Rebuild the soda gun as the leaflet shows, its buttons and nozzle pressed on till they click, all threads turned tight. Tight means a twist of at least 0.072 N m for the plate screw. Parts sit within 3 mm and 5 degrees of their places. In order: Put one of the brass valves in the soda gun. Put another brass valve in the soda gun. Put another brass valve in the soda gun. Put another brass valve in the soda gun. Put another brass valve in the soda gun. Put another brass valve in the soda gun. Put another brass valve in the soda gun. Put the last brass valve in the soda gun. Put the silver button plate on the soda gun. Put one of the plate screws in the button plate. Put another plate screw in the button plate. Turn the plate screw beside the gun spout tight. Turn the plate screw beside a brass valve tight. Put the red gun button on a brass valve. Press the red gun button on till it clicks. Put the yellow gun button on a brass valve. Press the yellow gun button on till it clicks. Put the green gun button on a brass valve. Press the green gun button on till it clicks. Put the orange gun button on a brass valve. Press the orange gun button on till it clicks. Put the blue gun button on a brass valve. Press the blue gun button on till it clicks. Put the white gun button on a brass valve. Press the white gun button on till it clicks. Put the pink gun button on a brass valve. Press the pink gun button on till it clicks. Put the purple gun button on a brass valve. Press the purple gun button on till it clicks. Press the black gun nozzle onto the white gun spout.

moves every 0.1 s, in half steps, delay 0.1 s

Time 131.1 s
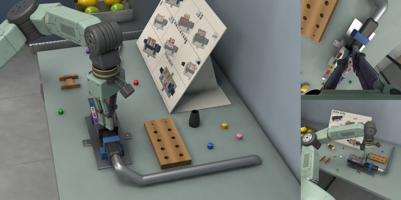C537 R474708505500600500425500434008e415670570

R498500499500526500504
R504500502499438502500
R505500504499384502500
R504502506500374500500
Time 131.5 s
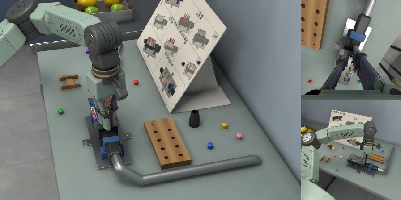C537 R474708505500600500424500435011e414669570

R504502506501372498500e482468496
R502500505500390500488e492484499
R500500500500472500500
R499500497500564500500
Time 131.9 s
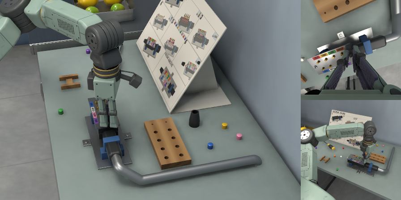C537 R474708506500600500494500400009e411663569

R498500495500616500500
R496500494500626500500
R495500496500628500500e513526501
R495500496500620500500e506514501
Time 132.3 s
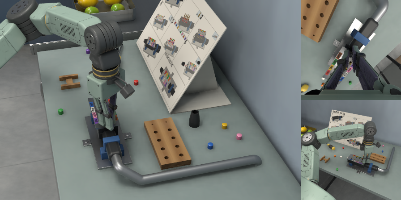C537 R474708505500600500425500434008e415669570

R496500498500576500500
R498500499500530500500
hold
hold
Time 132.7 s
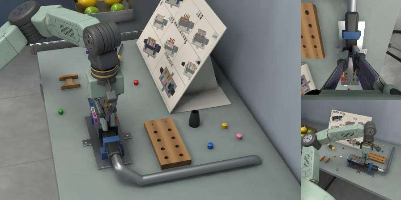C537 R473708504500600500404500473008e415672570

R502498501500450500510
R505498502500400500504
R505498504500376500500
R506500507500372500500
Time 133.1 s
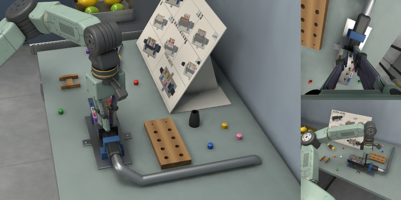C537 R474708505500600500425500434012e414668570

R503500508500374500500e487480499
R502500505500390500488
R500502500500470500500
R499500497500562500500
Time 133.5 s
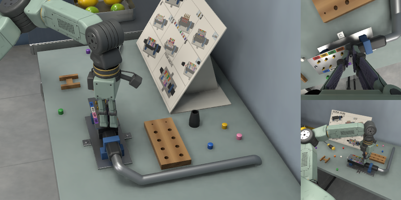C537 R474708506500600500494500400009e411662569

R498500495500618500500
R496500494500626500500
R495500496500628500500e514530504
R495500496499612502510e505514502
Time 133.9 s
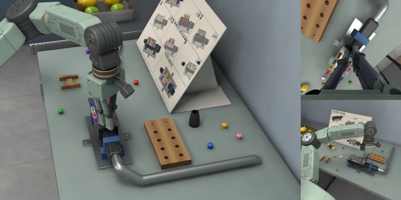C537 R474708505500600500426501433008e414668569

R498500499499526502504
R504500502500436500500
R505500504500384500500
R504498506500372500500
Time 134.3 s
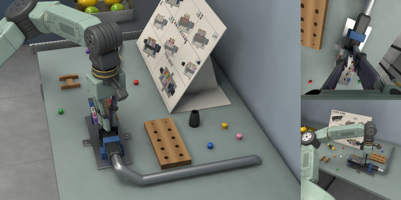C537 R474708505500600500424500435012e414668569

R503500508500372500500e486478498
R502500505501388498488e491490500
R502500501498474499500
R499498497500564500500
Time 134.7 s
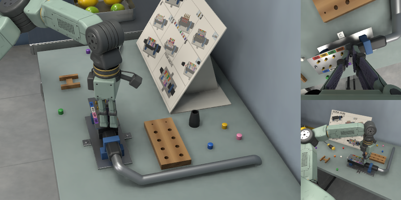C537 R474708506500600500494500400009e411662569

R498500495500618500500
R496498494500626500500
R495498496500626500500e516532503
R495498496500612500510e504510502
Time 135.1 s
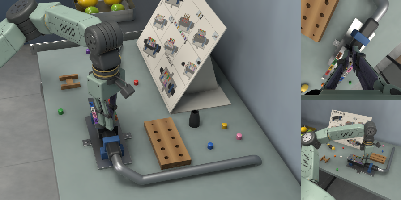C537 R474708505500600500426500433008e414669570

R498498499500530500504
R502498501499436502500
R505500504499384502500
R506500507500372500500
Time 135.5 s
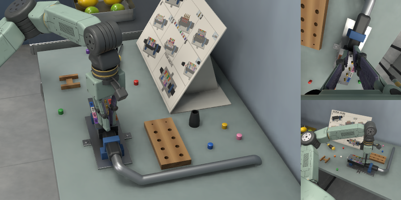C537 R473708505500600500424500435012e414668569

R503500508501372498500e486478498
R502500505500388500488e497500503
R500502500500472500500
R500500496500564500500
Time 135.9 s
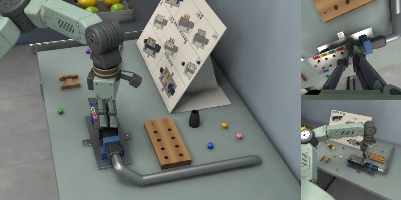C537 R474708506500600500494500400009e411663569

R498500495500616500500
R496500494500626500500
R495500496500628500500e512524503
R495500496499612502510
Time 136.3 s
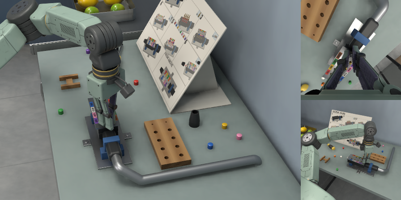C537 R474708505500600501426501432008e415670570

R498500499499530502504
R504500502500438500500
R505500504500384500500e476452496
R505500504498372499500
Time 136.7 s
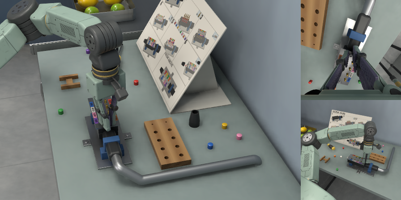C537 R474708505500600500424500436011e415669570

R504500506498370499500e481472498
R502500505500390500488e493492501
R499500502500472500500
R499500497500564500500
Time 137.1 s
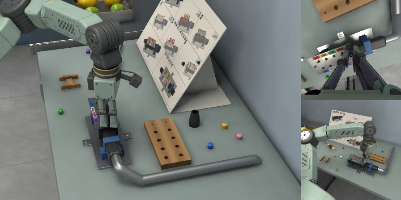C537 R474708506500600500494500400009e411663569

R496500494500616500500
R496500494500626500500
R495500496500628500500e511520500
R495500498500620500500
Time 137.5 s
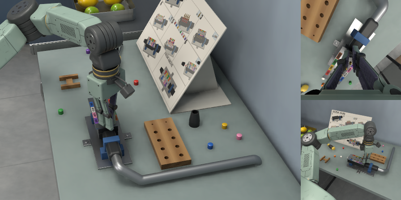C537 R474708505500600500426500432008e415670570

R496500498500580500500
hold
hold
R500500500500500500500
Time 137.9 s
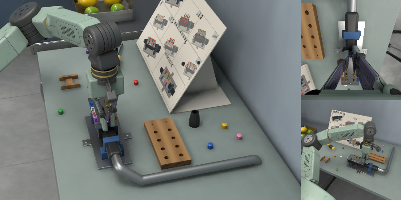C537 R473708504500600500404500473008e416672570

R500500500500492500510
R502500501500450500504
R505500502500404500500
R505498504500378500500
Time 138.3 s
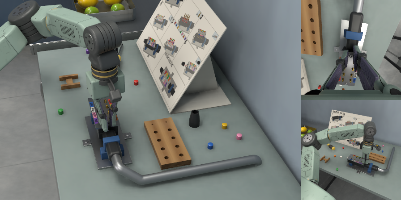C537 R473708505500600500412500452012e415671570

R504500506500374500500
R503500508500372500500e482468496
R502500505500388500488e490484498
R500500500500472500500
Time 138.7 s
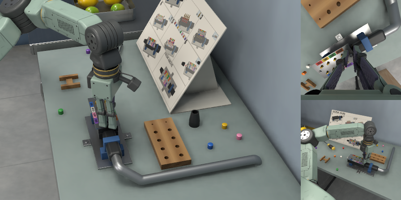C537 R474708506500600500480500402011e411663569

R499500497500562500500
R498500495500616500500
R496500494500628500500
R495500496500628500500e512524503
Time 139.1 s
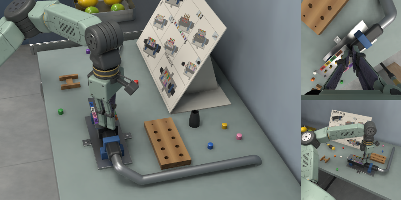C537 R474708505500600500443500418008e413667569

R495500496499612502510e506510501
R498500499500530500504
R504498502500438500500
R505498504500384500500
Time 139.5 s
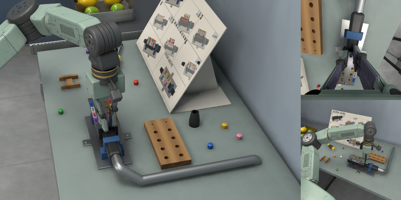C537 R473708505500600500412500452012e415670570

R504500506500374500500
R503500508500372500500e487480499
R502500505500388500488
R502500501498470499500
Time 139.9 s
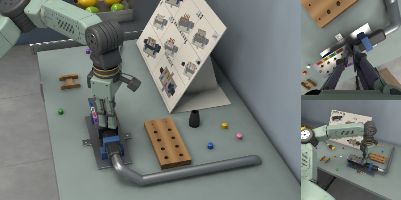C537 R474708506500600500481500402011e411662569

R499500497500564500500
R498500495500616500500
R496500494500626500500
R495500496500626500500e516534503
